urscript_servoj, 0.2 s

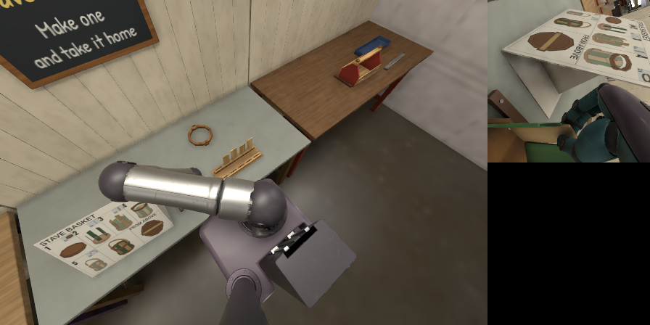R joints -44 85 -27 104 -34 -67 -16, 464 217 119, 48 4 -88, -2 100 4, 1, tips 15 38 124, 22 54 125, 5 54 125, -10 40 66, -22 39 59. Torso joints 967. Base. Camera -6 117 1034, 37 -29 -88, -61 -79 0
servoj([-0.7747, 1.4861, -0.4767, 1.8074, -0.5868, -1.1662, -0.2729])
rq_move(254)
set_thumb([0.015, 0.038, 0.124])
set_index([0.022, 0.054, 0.125])
set_middle([0.005, 0.054, 0.125])
set_ring([-0.010, 0.040, 0.066])
set_little([-0.022, 0.039, 0.059])
set_torso([0.967])
set_base([0.000, 0.000, 0.0000])

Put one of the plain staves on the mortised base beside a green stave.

servoj([-0.7695, 1.5091, -0.4694, 1.7856, -0.5773, -1.1642, -0.2790])
rq_move(255)
set_thumb([0.015, 0.043, 0.122])
set_index([0.022, 0.051, 0.124])
set_middle([0.006, 0.052, 0.124])
set_little([-0.021, 0.039, 0.060])
set_base([0.000, 0.000, 0.0001])
